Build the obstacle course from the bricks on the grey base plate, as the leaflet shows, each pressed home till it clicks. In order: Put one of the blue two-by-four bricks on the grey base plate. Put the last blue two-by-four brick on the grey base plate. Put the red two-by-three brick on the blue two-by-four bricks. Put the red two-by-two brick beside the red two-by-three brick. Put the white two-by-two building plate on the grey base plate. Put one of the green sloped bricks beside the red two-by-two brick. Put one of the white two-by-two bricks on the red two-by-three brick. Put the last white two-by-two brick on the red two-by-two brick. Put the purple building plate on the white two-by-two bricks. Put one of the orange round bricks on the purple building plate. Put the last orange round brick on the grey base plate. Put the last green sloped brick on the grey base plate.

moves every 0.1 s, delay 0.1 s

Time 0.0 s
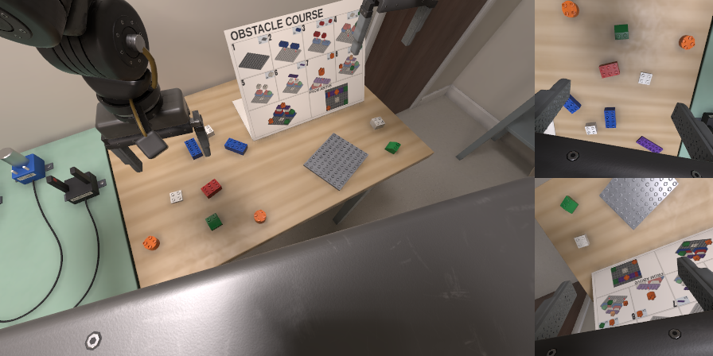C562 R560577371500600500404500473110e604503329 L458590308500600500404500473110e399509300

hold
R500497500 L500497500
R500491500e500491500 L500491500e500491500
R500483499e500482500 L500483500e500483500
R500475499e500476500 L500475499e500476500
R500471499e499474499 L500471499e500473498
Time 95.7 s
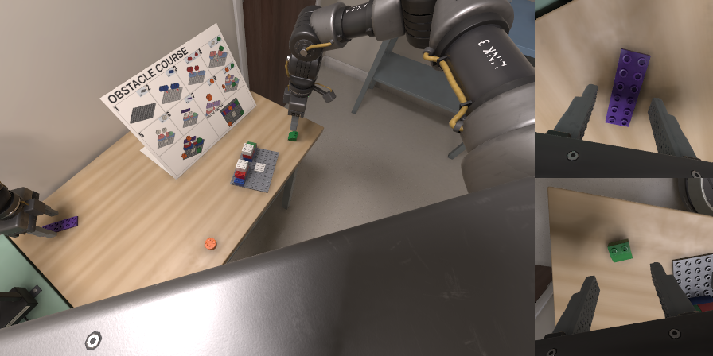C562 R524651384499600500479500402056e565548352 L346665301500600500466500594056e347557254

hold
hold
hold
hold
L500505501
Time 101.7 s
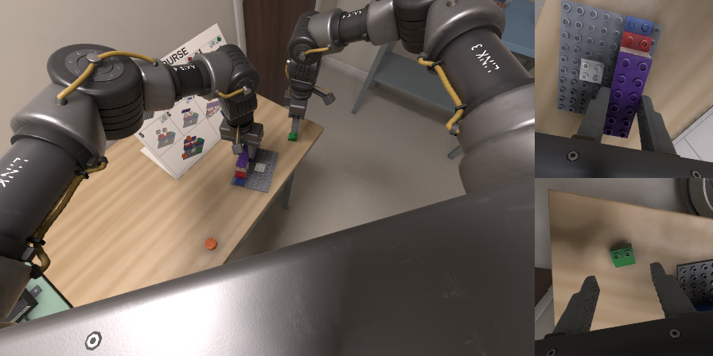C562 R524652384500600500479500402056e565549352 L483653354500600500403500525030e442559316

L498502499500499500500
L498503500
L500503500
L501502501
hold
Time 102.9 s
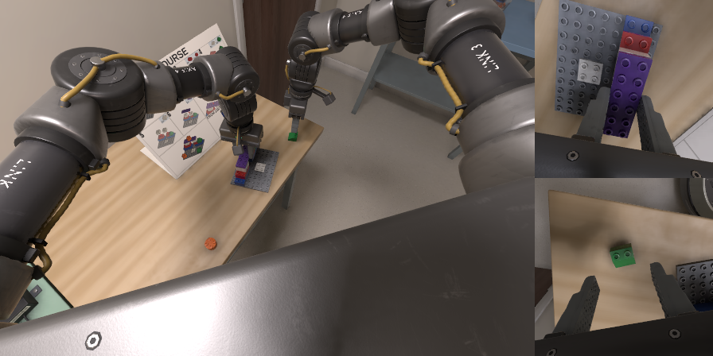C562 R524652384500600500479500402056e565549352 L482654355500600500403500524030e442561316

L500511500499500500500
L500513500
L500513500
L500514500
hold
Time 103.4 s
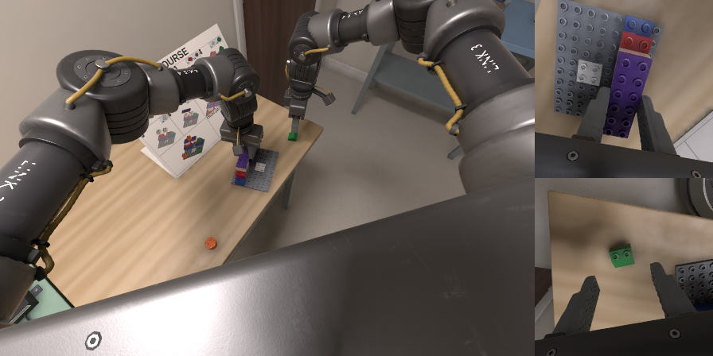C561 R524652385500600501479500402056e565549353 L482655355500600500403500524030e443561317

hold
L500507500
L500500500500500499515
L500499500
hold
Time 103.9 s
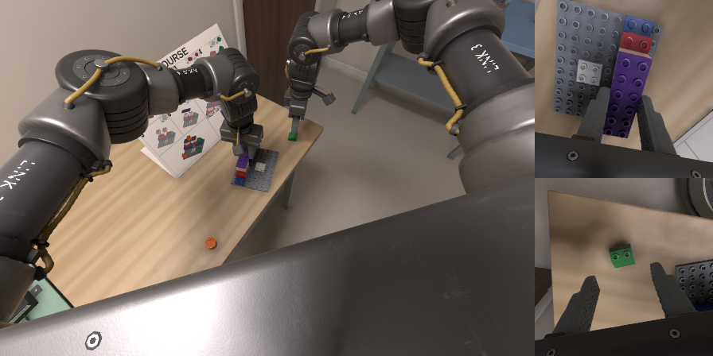C562 R524652384500600500479500402056e565549352 L482655354500600500403500525042e442561316

L500499499500500500500
L500496498
L500486499
L498476497500502500504e491479503
L493477480500507500500
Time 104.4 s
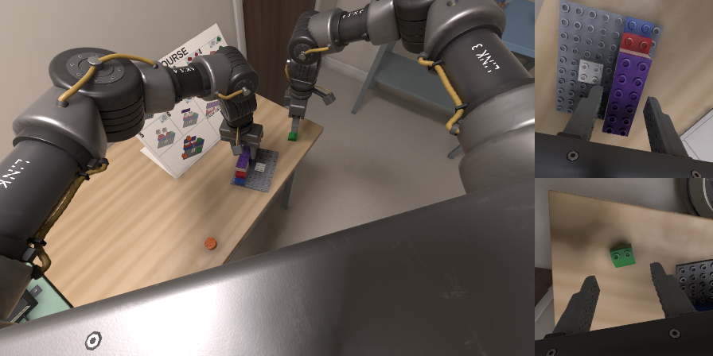C562 R524652384500600500479500402056e565549352 L482651354500600500403500525049e440557317

L486484460500513500503
L481494447500516500500
L479502443499517500504
L480509442499517500500
L481511443499518500500e471505495
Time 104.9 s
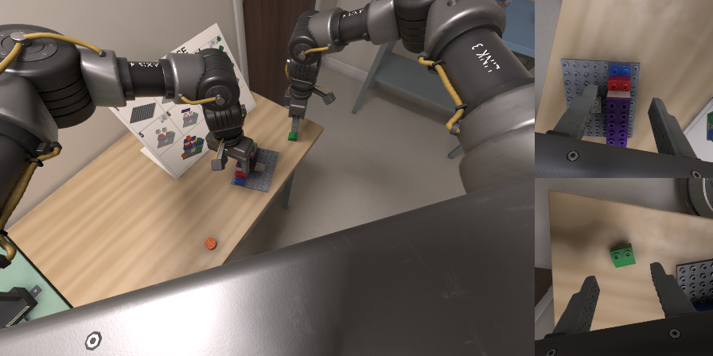C562 R524652384500600500479500402056e565549352 L475646333500600501411500546056e421554316

L481511442499518500500
L481511443499518500500
L481512443499517500500
L481513443499517500500
L482514446499516500500e491515496
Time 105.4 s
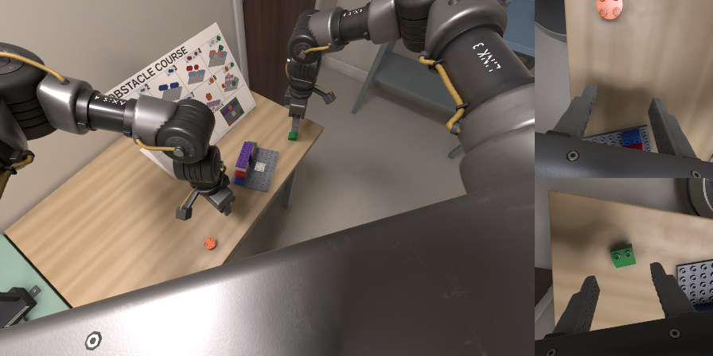C562 R524651384500600500479500402056e565548352 L465651305500600500429500571056e410559313

L484515453499515500500e500506499
L490516469499511500500e503506500
L495516484500507500500e502511499
L499511494e501511498
L499505498500501500500e500505499
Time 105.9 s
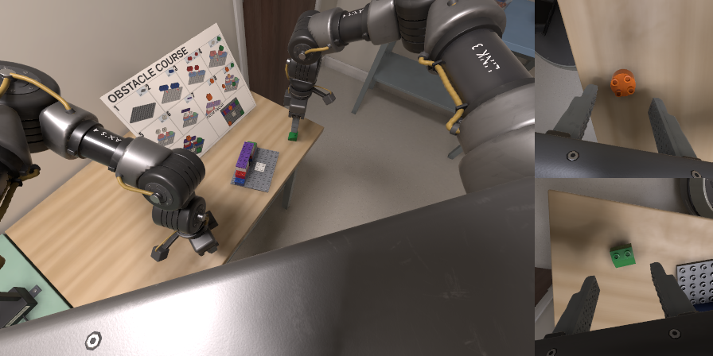C562 R524652384500600500479500402056e565548352 L460659288500600500445500583056e410564312

hold
L500500500
hold
L500504501
L500512501
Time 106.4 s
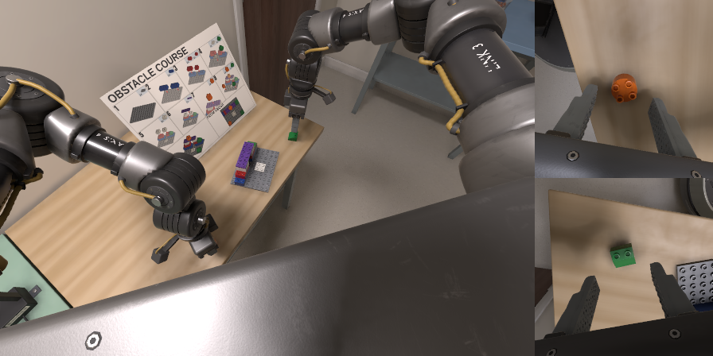C562 R524652384500600500479500402056e565548352 L460660288500600500445500584056e410565312

L500518501
L501520501500500501500
L501517500
L501511500
L500505500
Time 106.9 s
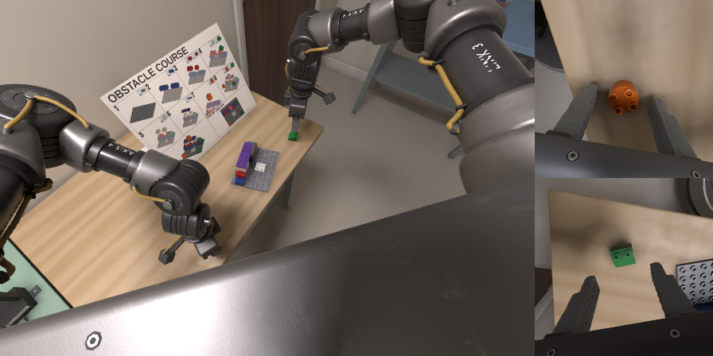C562 R524652384500600500479500402056e565548352 L460669288499600500445500584056e410572310

hold
hold
L500500500500500500460
L500500500500500500460
L500500500500500500460
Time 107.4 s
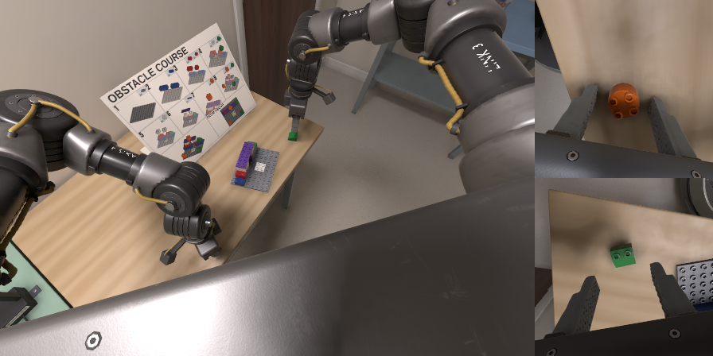C562 R524652384500600500479500402056e565548352 L460669288500600500445500584052e410572310

L500500500500500500460
L500500500500500500462
hold
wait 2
L500489501
L502478504500499500500
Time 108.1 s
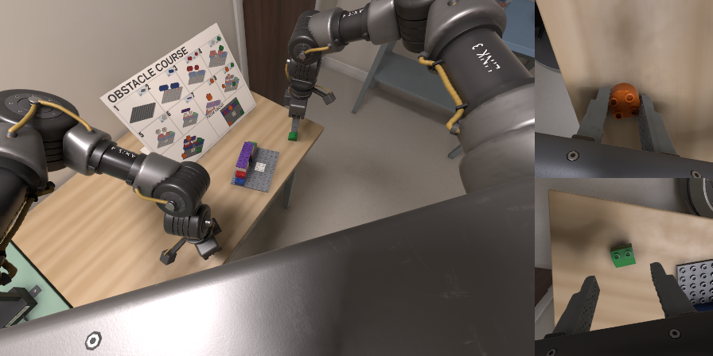C562 R524652384500600500479500402056e565548352 L460669288500600500445500584030e410572310

L506473517500498500500e504472507
L511475532500496500500e505470507
L515478543500496500500e506470507
L517480548500496500500
L517483550500496500500
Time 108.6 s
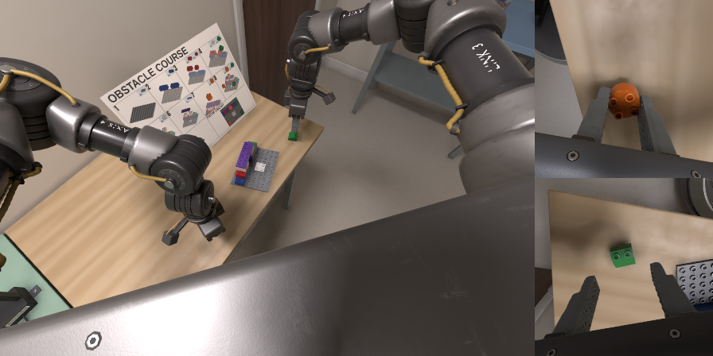C562 R524652384500600500479500402056e565548352 L465657301500600500441500581030e413558314

L517484551500495499500
L517485550501495499500
L517485550501495500500
L517486549501496500500
L517485551501496500500e527488505
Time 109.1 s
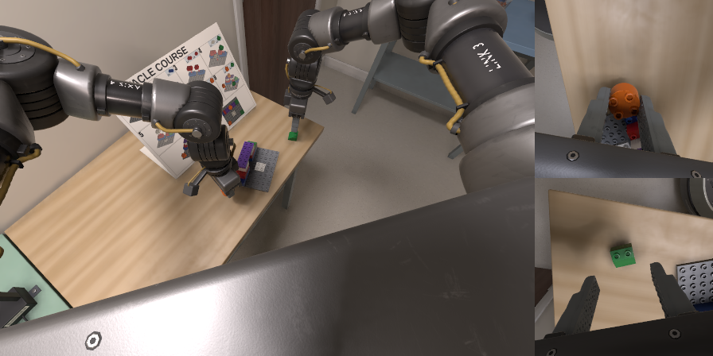C562 R524651384500600500479500402056e565548352 L473649327500600500435500576030e422551316

L517487550501496500500e531489504
L517489550501495500500e535494503
L515497544500496500500e537501502
L512505536501497500500
L507513522501498500500
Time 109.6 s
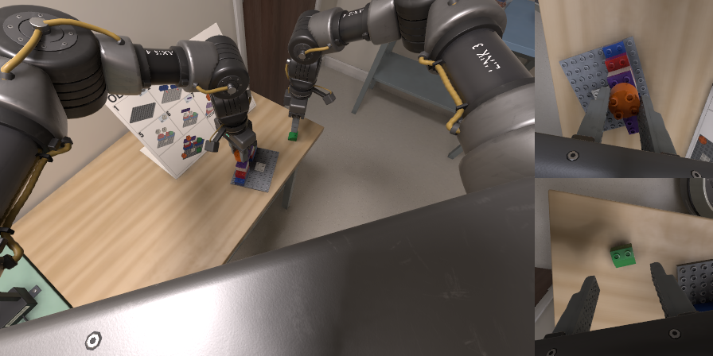C562 R524652384500600500479500402056e565548352 L481645350500600499430501571030e439550317

L502516509
L499512500
L499505499
hold
hold
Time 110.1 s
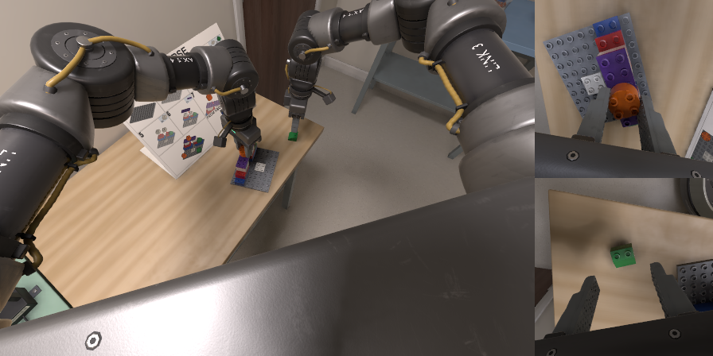C562 R524652384500600500479500402056e565549352 L483650354500600500429500570030e442554317

hold
L500501500
L499503500
L500504500
L500503500
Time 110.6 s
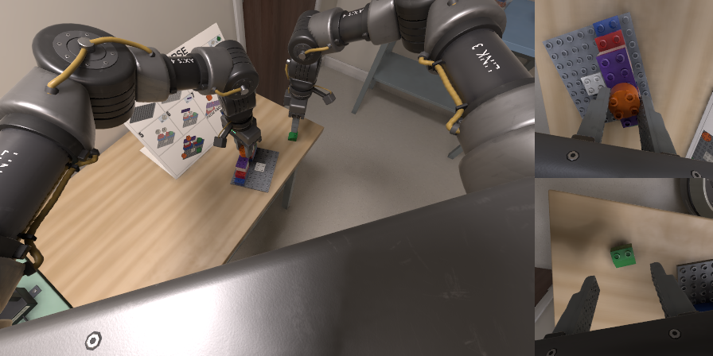C562 R524652384500600500479500402056e565549352 L482650354500600500429500570030e442554317

L501502500
hold
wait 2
L500503500
L500505500
L500507500499499500500
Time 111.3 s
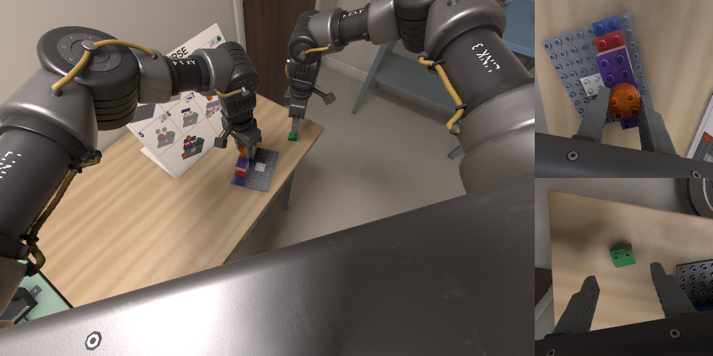C562 R524652384500600500479500402056e565549352 L483651355500600500429500570030e442555317

L500509500
L500509500
L500509500
L500510500
hold
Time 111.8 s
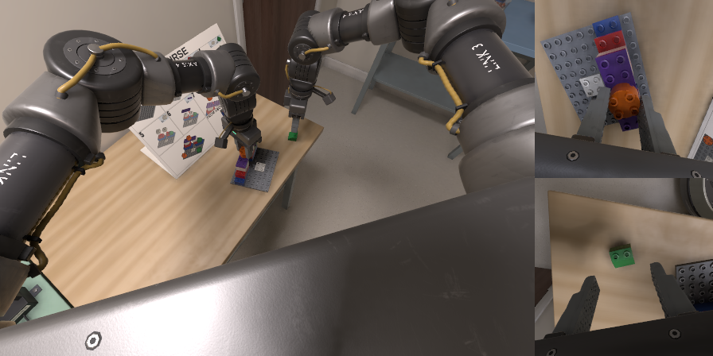C562 R524652385500600500479500402056e565549353 L482652355500600500428500569030e443556317

hold
L500505500
L500501500501500500516
L500500500
hold
hold
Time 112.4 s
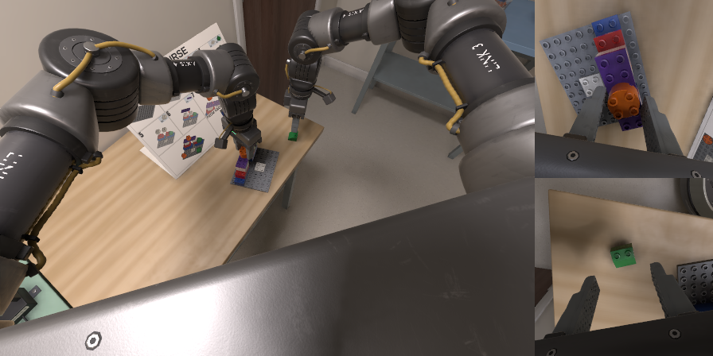C562 R524652384500600500479500402056e565548352 L483651354500600500428500570046e442555316

L500497499
L500487499
L498477497499502499500
L490475484498507498500
L480480469497512496503e454479500
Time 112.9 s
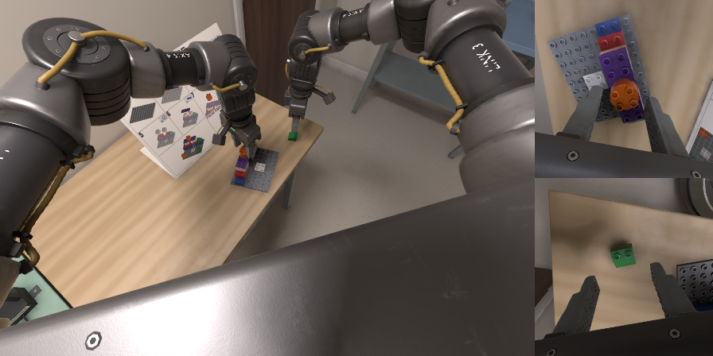C562 R524652384500600500479500402056e564548352 L480644350502600499432502574046e437550317

L471489457497516494500e441484496
L468497453497517493505
L468503451497517493500
L469506450496517493500
L469506451497518493500
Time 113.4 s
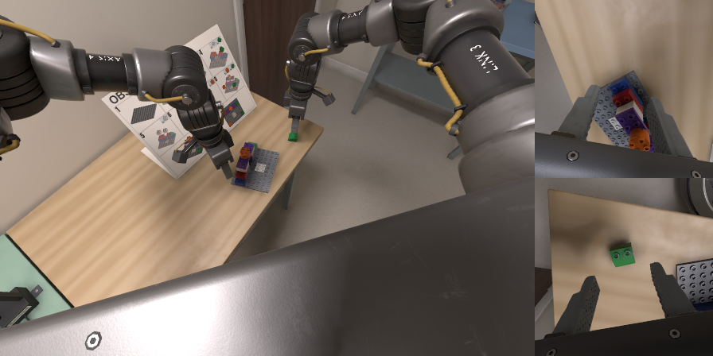C562 R524653384500600500479500402056e565549352 L467644330511599493454511588051e409548313

L469506451497518493504
L468506450498517493500
L468506450498516492500e452505476
L468507450498517492500
L469506451499517492503
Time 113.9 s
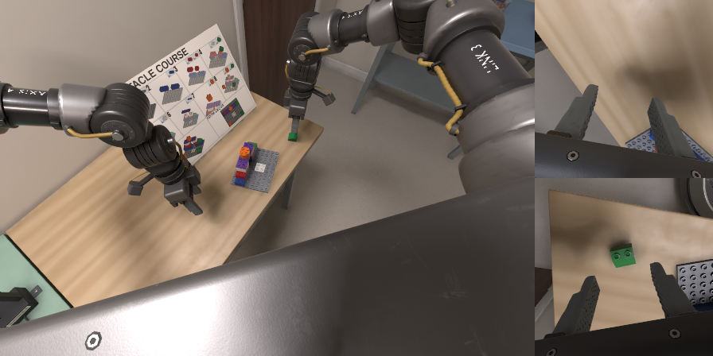C562 R524652384500600500479500402056e565549352 L450646303521597485487518598058e385550302

L469505452499516492500
L468506451499516491500
L469506451500516491500
L469506451501516491500e460507455
L469506451501516491500
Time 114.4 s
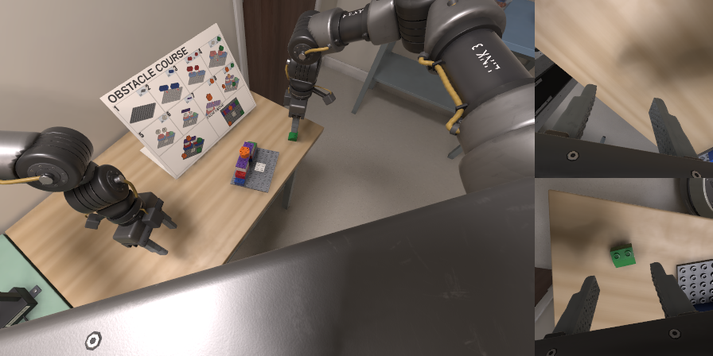C562 R524652384500600500479500402056e565549352 L435649281529593480514517598058e363554282

L469506452501516491500
L469506451501516490500
L469506452501516490500e470511436
L469507451502516490500
L469508452502515490500
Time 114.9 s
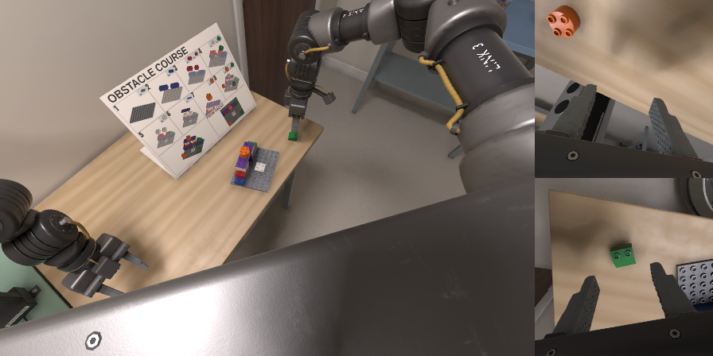C562 R524652384500600500479500402056e565548352 L418652255539588472545508589058e347559252

L471509456502514490500e486506439
L475511461502513491500
L484514475502509494500
L492515487501506497500
L497511497501503499500
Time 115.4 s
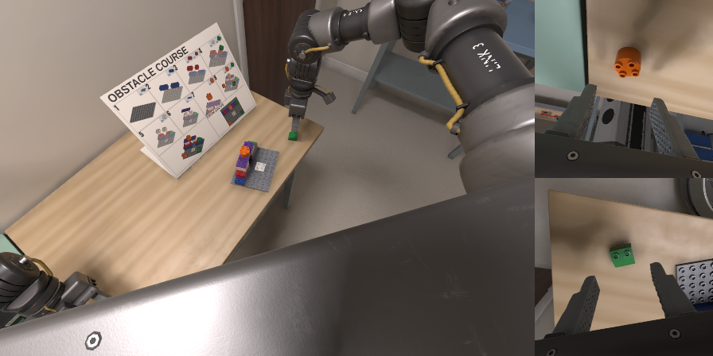C562 R524651384500600500479500402056e565548352 L409658241544584467559500580058e343561232

hold
L500500500500500500500
hold
hold
L501508501
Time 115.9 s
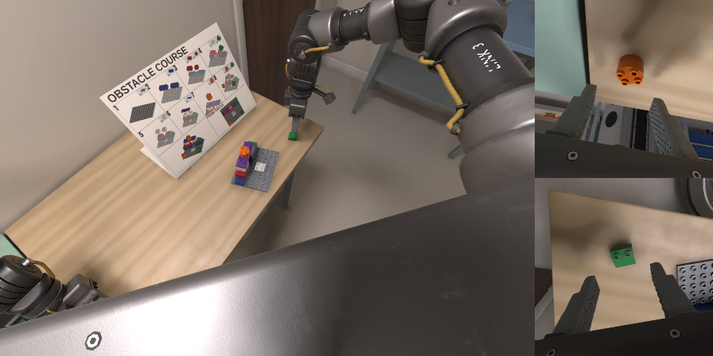C562 R524651384500600500479500402056e565548352 L409659241544584468560500580058e343562232

L502515501500499500500
L502519501
L501518501
L500514500500500501500
L500508499
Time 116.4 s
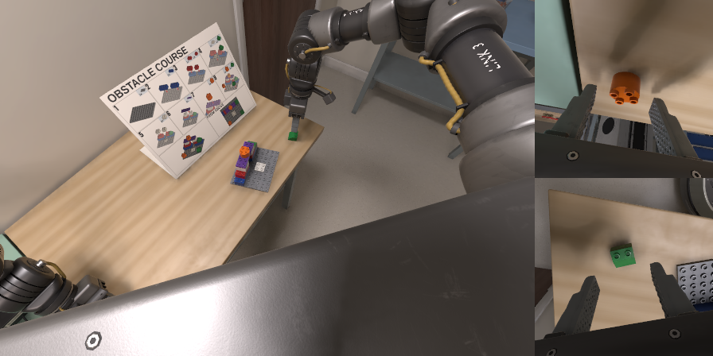C562 R524652384500600500479500402056e565548352 L410667241544584468559500581058e344566235

L500503500
hold
hold
L500500500500500500460
L500500500500500500460
L500500500500500500460
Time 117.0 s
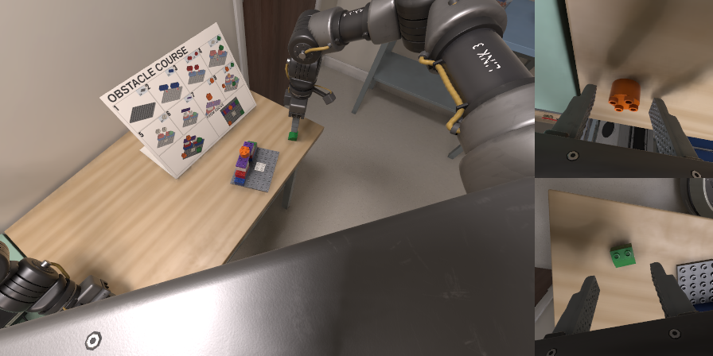C562 R524652384500600500479500402056e565548352 L410667241544584468559500581047e344567236

L500500500500500500460
L500500500500500500467
hold
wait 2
L502489501500497501500
L506478505501494502500
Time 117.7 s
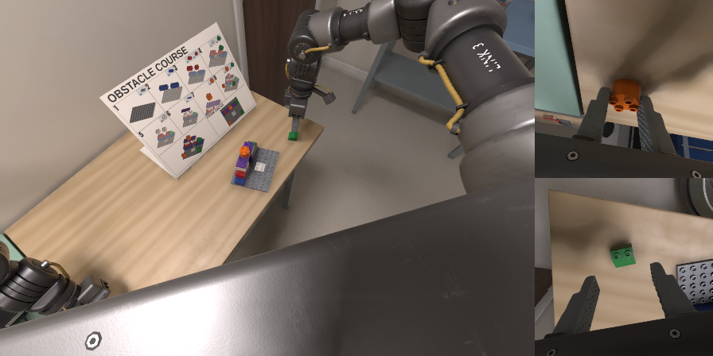C562 R524652384500600500479500402056e565548352 L410665241544584469557501582030e344566235

L517476518501490503500
L529483531501486504500
L538490540501484505500e508505539
L542494544501482505500
L542496544501482504500
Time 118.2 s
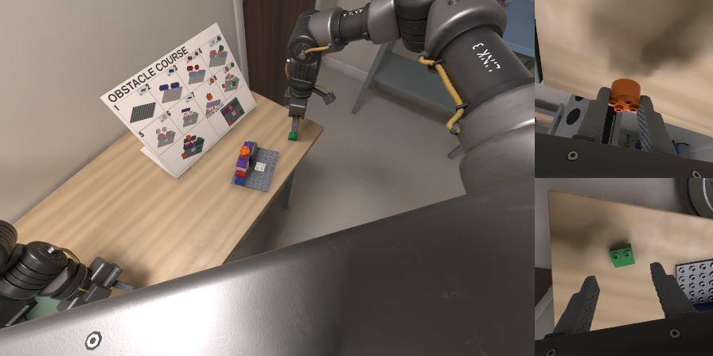C562 R524652384500600500479500402056e565548352 L424659256543588480537503593030e346566247

L542498543502482503500
L541498542502482503500
L541498542502481503500e526510549
L542498544502481502500e529508549
L541498544502481501500e532507546
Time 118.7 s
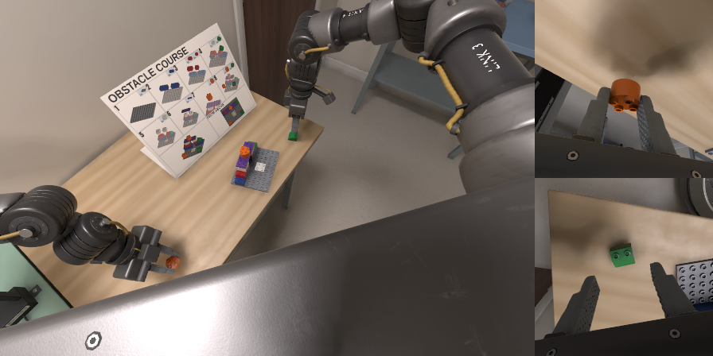C562 R524652384500600500479500402056e565549352 L447658280542591498503501600030e358572271

L541498544502481500500
L541498543502481500500
L542498542502481499500
L541498542502482499500
L541498543502482498500
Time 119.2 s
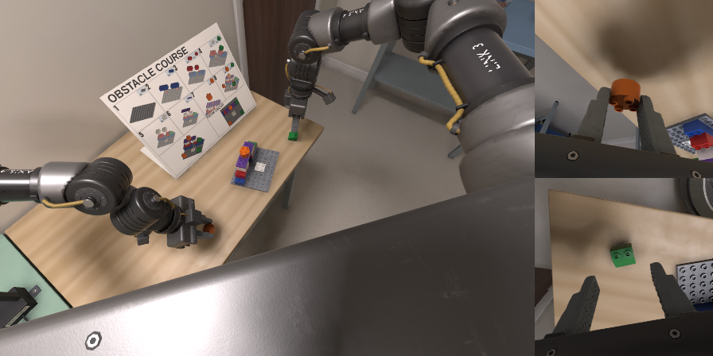C562 R524652384500600500479500402056e565548352 L465657300541590512473499596030e377576291

L541498544502482498500e542503530
L541498543503481497500e542503527
L541498543503482496500
L541499542503482496500
L540502542502482495500
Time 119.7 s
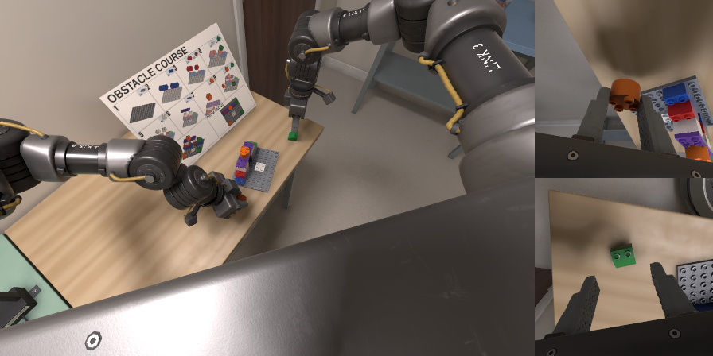C562 R524652384500600500479500402056e565548352 L488656324539587530442498582030e397579303

L537508538502483495500
L530514532502485495500e531518504
L517518519502491497500
L506518507502496499500
L499513500
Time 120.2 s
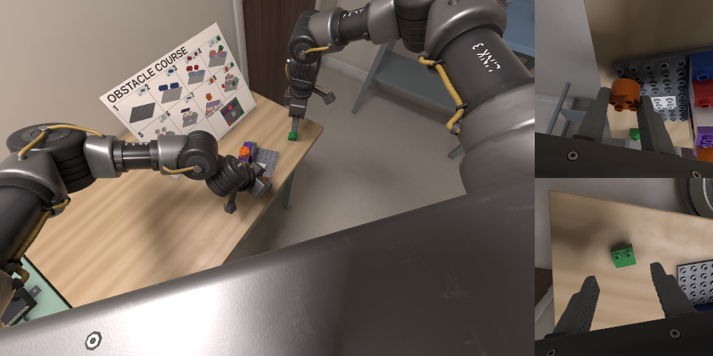C562 R524652384500600500479500402056e565548352 L499663334538584539429500570030e410586305

hold
hold
hold
hold
L500502499
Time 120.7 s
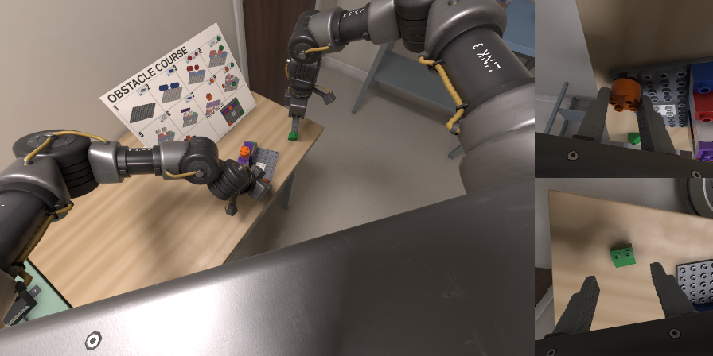C562 R524652384500600500479500402056e565548352 L498664334538584539429499570030e410588305

L500503499
L500504500
L501503501
hold
hold
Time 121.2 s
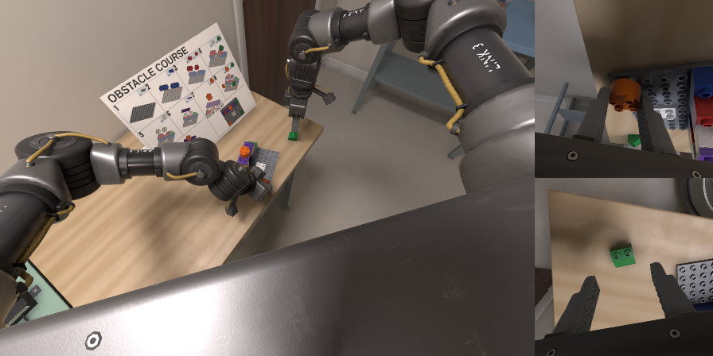C562 R524652384500600500479500402056e565548352 L499665335538584539429499570030e411588304

L500503500
L500505500
L500507500499500500500
L500508500
L500508500
L500510500
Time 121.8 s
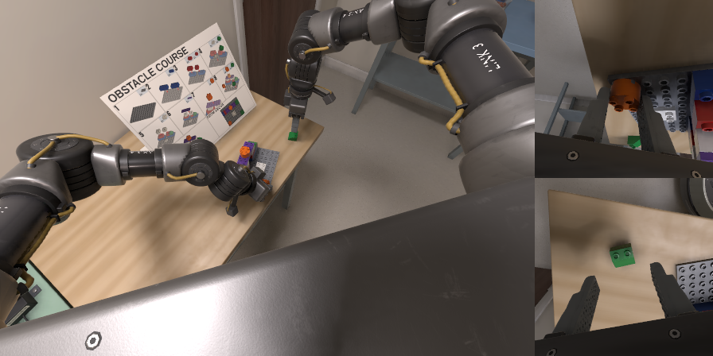C562 R524652384500600500479500402056e565548352 L499666335538584539429500570030e411589304

hold
L500510500499500501500
hold
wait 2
L500505500499500501500
L500501500499500501516
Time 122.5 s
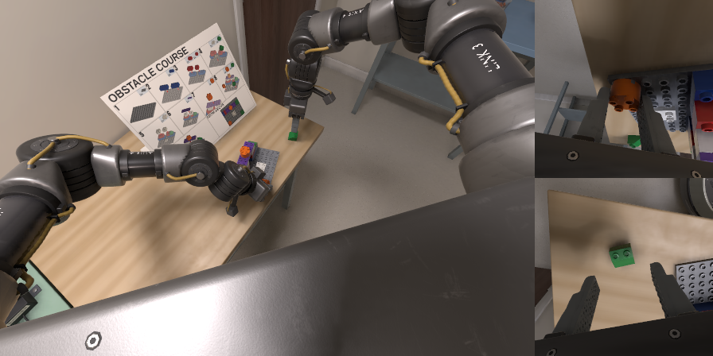C562 R524652384500600500479500402056e565549353 L499666335539583540429500570030e410589304

L500500500
hold
hold
R500501499 L500497499
R500510500 L500487500e500489505
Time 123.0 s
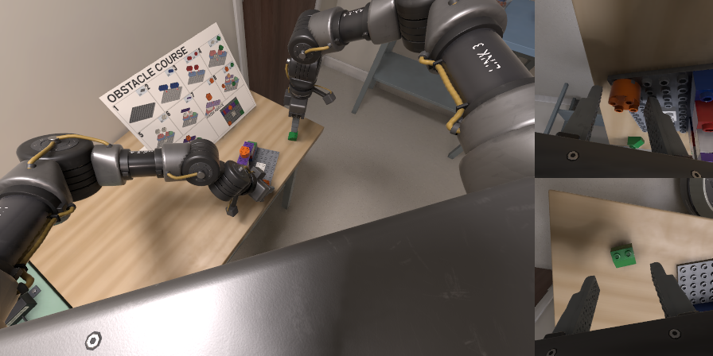C562 R524652384500600500479500402056e565548352 L499666335538584539429500570046e411589304

R500519501 L498476500499500501500e500480509
R500522501 L487466498495500505500e501466514
R500519501500499500500 L474463495489500510500e503455517
R500510500 L462464493486500514500e501450516
L455467491485500515500e499450512
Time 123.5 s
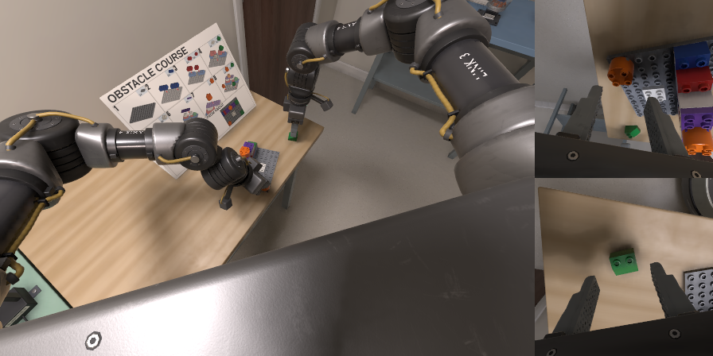C562 R524660384500600500480500402056e562555352 L492652333531590531429500570046e410572310

R500500500500500500500 L452470490485500515500e497447509
R500500500 L450473490485500515500e496445506
L452475491485500515500e499445504
L457477491486500513500e501449501
L467482493490500510500e501457499
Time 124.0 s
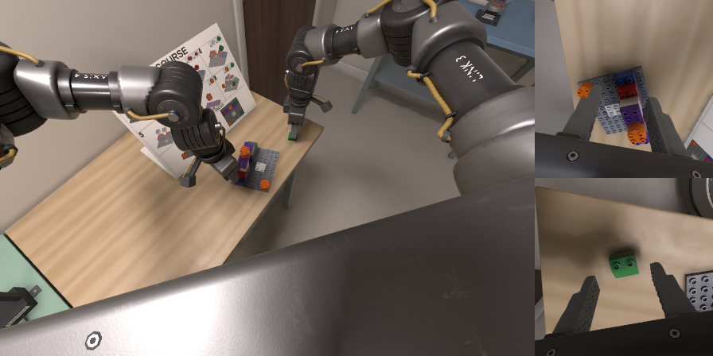C562 R524661385500600500480500402056e562555352 L469638329507599508429500570046e408547313

L476487495493500507500e499471498
L487494497
hold
hold
hold
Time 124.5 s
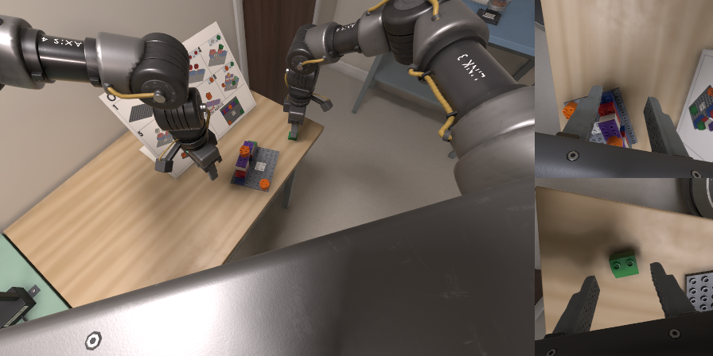C562 R524659385500600500480500402056e563554352 L461633327500600500429500570046e408538312

hold
R501507499
R500515499
R500520499
R499519500
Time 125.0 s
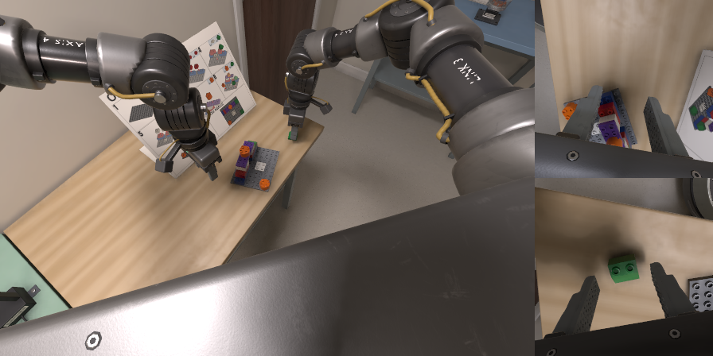C562 R524664384500600500480500402056e562558352 L461633327499600500429500570046e408538312

R500513500
R500508500
R500503500
hold
hold
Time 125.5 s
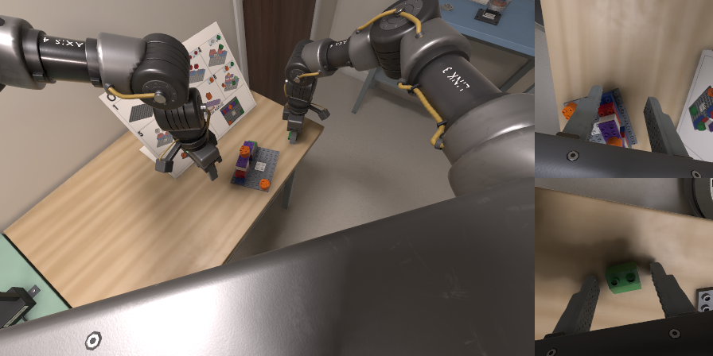C562 R524668384500600500480500402056e560561351 L461633327499600500429500570046e408538312

R500500500500500500460
R500500500500500500460
R500500500500500500460
R500500499500500500462
hold
hold
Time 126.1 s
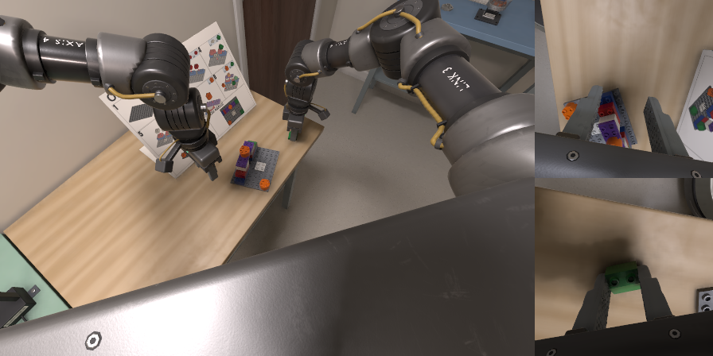C562 R524668384500600500480500402030e560561351 L461633327499600500429500570046e408538312

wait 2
R501495500500497500500
R501490500500493500500
R500489500500487500500
R499491499500483500500e502494500
R498493498500480500500
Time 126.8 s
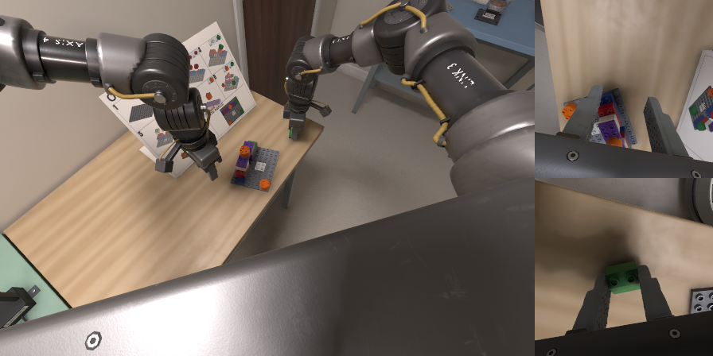C562 R524665384500600500492500400030e561558352 L461633327499600500429500570046e408538312

R497494498500480500500
R496496496500479500500e500497500
R496495496500479500500e501497500
R496496495500479500500e499497501
R495497495500480500500
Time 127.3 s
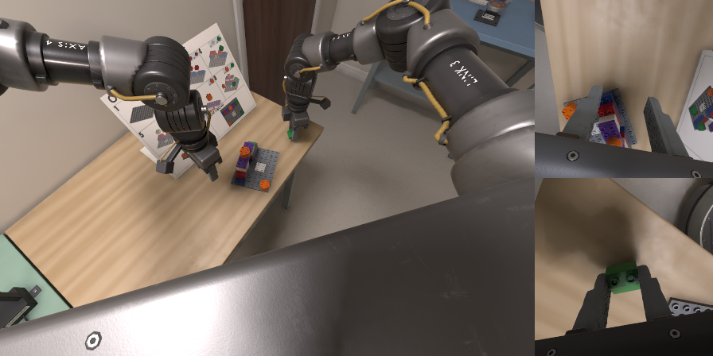C562 R523663383500600500528500404030e561557352 L461634327499600500429500570046e408539312

R495497495500480500500
R495497495500480500500e500500500
R495497495500479500500
R496498495500479500500
R495498495500479500500
